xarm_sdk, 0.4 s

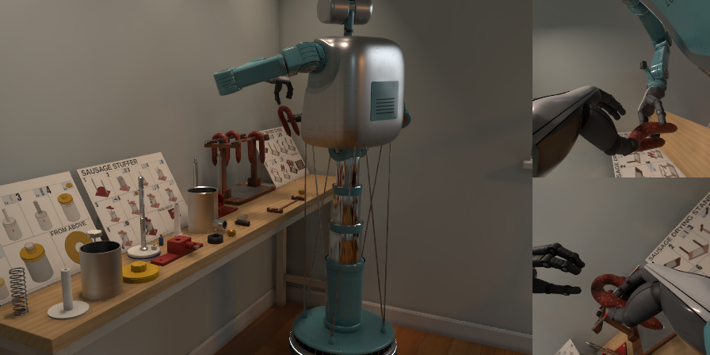R 331 -5 1159, 7 100 1, 99 -7 -13, 19, tips 15 29 124, 21 63 126, 5 63 125. L 348 33 1247, 20 -36 -91, 1 93 -36, 50, tips 15 -14 124, 21 -79 125, 5 -79 126. Base. Camera -1378 1735 1376, 72 -67 -20, -68 -73 0
right.set_servo_cartesian([331.4, -5.2, 1158.8, -86.3, -82.3, -7.8])
right.set_gripper_position(169)
right.move_thumb(15.4, 29.0, 124.0)
right.move_index(20.9, 63.0, 126.1)
right.move_middle(4.5, 63.2, 125.1)
left.set_servo_cartesian([348.2, 33.0, 1246.9, -158.3, 10.9, -176.5])
left.set_gripper_position(440)
left.move_thumb(15.3, -14.5, 124.4)
left.move_index(21.4, -78.8, 125.1)
left.move_middle(4.7, -79.4, 125.6)
base.move(0.0, 0.0, 0.0)

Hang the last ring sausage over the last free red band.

right.set_servo_cartesian([331.7, -5.5, 1158.9, -86.3, -82.3, -7.8])
right.set_gripper_position(40)
right.move_thumb(17.0, 45.8, 118.7)
right.move_index(20.2, 48.3, 121.2)
right.move_middle(4.8, 56.7, 122.4)
left.set_servo_cartesian([349.4, 32.1, 1242.7, -158.0, 10.5, -175.4])
left.set_gripper_position(383)
left.move_thumb(15.3, -20.4, 124.4)
left.move_index(21.4, -73.8, 125.1)
left.move_middle(3.7, -74.4, 125.6)
